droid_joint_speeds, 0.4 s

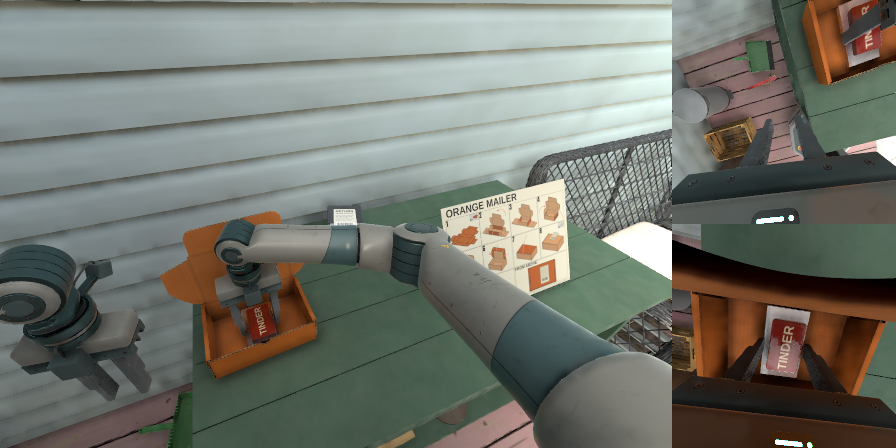R joints 72 6 -84 84 71 -92 65, 589 69 31, 0 -1 -100, 20 -98 1, 72. L joints 107 56 -117 135 88 -75 77, 435 274 138, 0 0 -100, 0 -100 0, 40. Torso joints 711. Base. Camera 141 -17 651, 78 -18 -60, -22 -97 0

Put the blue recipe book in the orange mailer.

[0.00, 0.01, 0.00, 0.01, 0.00, 0.00, 0.00, 0.44, 0.00, 0.00, 0.00, 0.00, 0.00, 0.00, 0.00, 0.69, 0.000, 0.000, 0.000, 0.000]
